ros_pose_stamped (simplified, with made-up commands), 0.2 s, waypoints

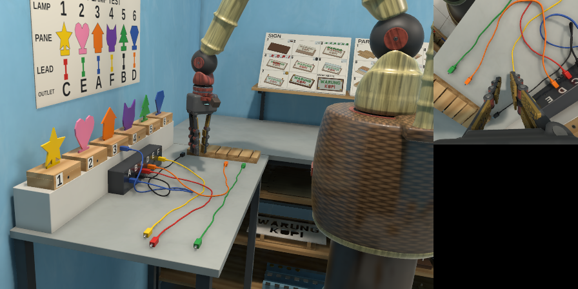R 570 -88 90, 1 0 -100, 65 76 1, 22. Base. Camera 206 1171 471, 23 -94 -27, -97 -25 6
pose: {position: {x: 0.5700, y: -0.0876, z: 0.0903}, orientation: {x: 0.348, y: 0.937, z: 0.001, w: 0.004}}
gripper: {position: 0.0220}
base: {forward: 0.0000, left: 0.0000, turn_left: 0.000}

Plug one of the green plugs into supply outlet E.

pose: {position: {x: 0.5432, y: -0.1108, z: 0.0907}, orientation: {x: 0.425, y: 0.905, z: 0.001, w: 0.004}}
